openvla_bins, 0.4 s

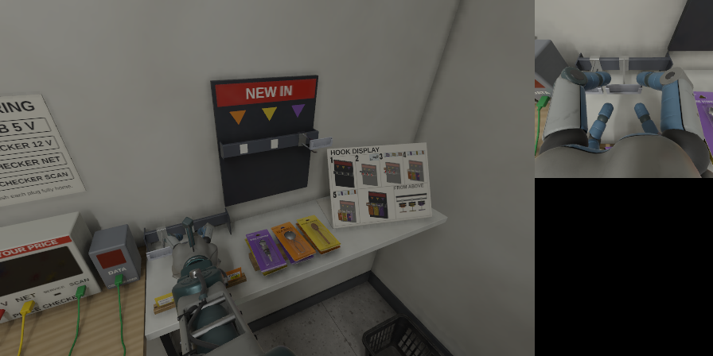R -208 189 650, -36 -4 93, 77 56 32, 64, tips 0 -42 157, 41 0 158, 0 42 158, -41 0 158. Base. Camera 608, 0 -87 -50

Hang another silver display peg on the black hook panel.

118 133 156 159 122 139 102 128 128 128 128 128 128 128 128 128 128 128 128 128 128 128
